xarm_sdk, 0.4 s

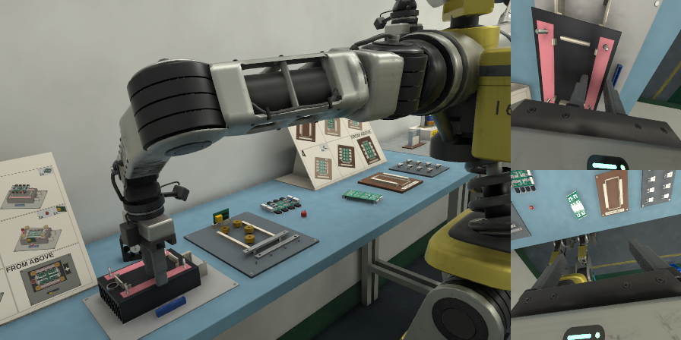R 298 -286 362, 0 0 -100, 0 -100 0, 110. L 370 457 58, 0 0 -100, -100 2 0, 28. Base. Camera -232 709 428, 73 -62 -28, -66 -75 -7
right.set_servo_cartesian([298.1, -285.7, 361.8, -180.0, 0.0, 0.0])
right.set_gripper_position(850)
left.set_servo_cartesian([369.6, 457.3, 57.8, -180.0, 0.0, -91.1])
left.set_gripper_position(218)
base.move(0.0, 0.0, 0.0)

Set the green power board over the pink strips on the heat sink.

left.set_servo_cartesian([369.5, 457.3, 75.2, -180.1, 0.1, -91.1])
base.move(0.1, 0.0, 0.0)
